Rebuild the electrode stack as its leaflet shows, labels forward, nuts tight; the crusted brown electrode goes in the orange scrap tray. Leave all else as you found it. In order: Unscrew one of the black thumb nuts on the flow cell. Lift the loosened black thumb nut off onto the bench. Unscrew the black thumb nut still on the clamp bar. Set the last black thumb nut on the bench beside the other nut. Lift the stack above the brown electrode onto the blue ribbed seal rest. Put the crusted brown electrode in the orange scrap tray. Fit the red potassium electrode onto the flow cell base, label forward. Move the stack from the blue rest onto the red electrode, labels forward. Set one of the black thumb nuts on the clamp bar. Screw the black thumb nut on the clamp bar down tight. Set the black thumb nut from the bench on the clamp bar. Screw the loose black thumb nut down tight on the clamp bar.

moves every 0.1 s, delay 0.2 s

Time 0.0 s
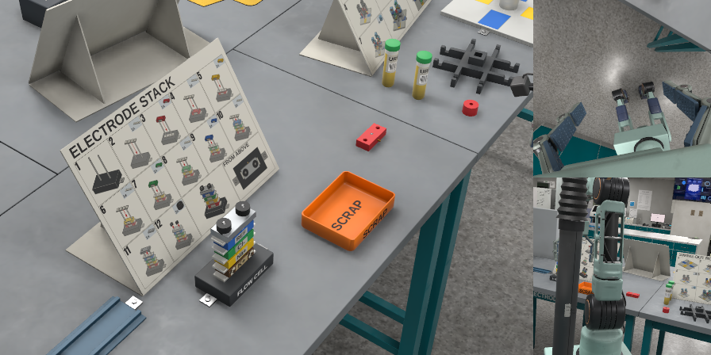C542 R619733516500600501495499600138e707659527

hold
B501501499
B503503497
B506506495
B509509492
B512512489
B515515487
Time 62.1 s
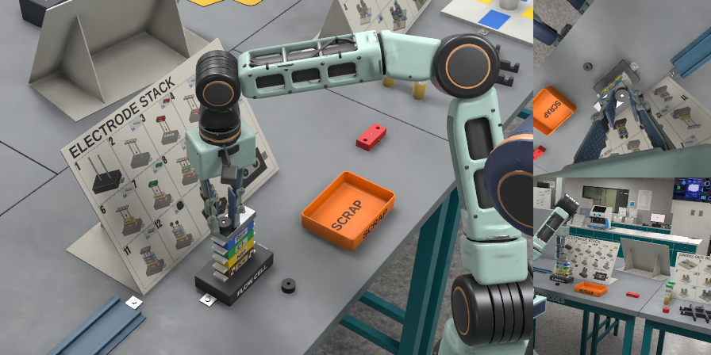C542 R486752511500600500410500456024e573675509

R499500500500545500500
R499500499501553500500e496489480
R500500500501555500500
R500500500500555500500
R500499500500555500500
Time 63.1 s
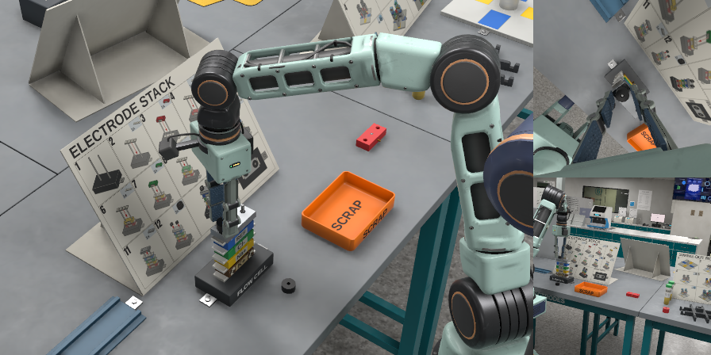C542 R486753511501600500461500592034e570667492

R500500501500554501500
R500500500500555500500
R500500500500555500500
R500499500500555500500
R500500500500555500500
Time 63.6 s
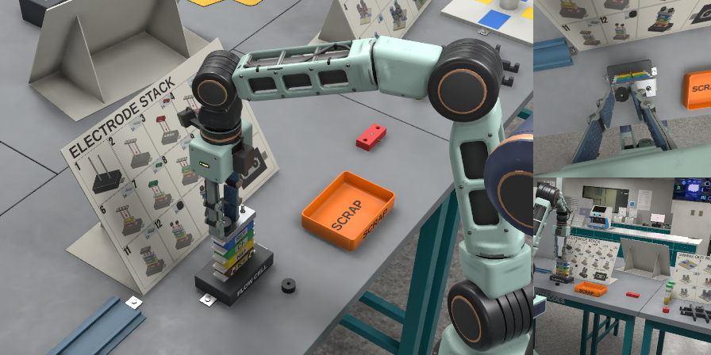C542 R486753511500600500560500580034e568665486

R500500500500555500500
R500500500500555500500e499499496
R500500500501555500500
R500500501500556500500
R500500500500555500500
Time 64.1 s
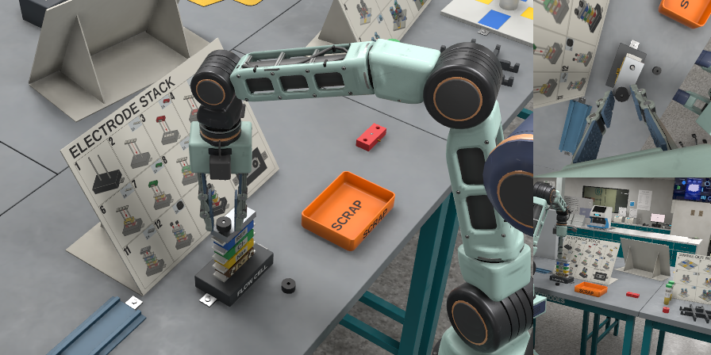C542 R486752511500600500599500489034e567664482

R500500500500555500500
R500500500500555500500
R500500500501552500482
R500500500501533500500
R500500500500510500500
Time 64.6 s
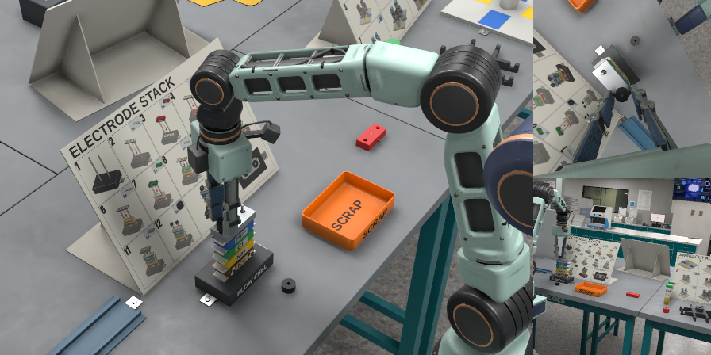C542 R486753511500600500539500408034e566664479

R500500500500481500500
R500499500500457500500e503501506
R500499500500446500500
R500500500500445500500
R500500500500445500500
